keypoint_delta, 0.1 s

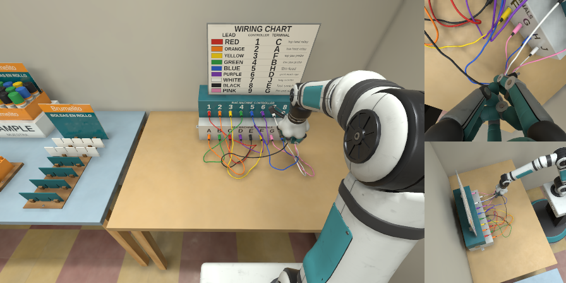R 301 557 555, 11 97 20, 97 -6 -22, 16, tips 0 25 104, 10 -5 149, 6 11 148, 4 -11 125, 23 10 79. Base. Head 0 45. Camera 1557, 0 71 71, 100 0 0

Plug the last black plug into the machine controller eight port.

R502500502494500502505499500t500503495i494510495m502490496r508494488l498497513
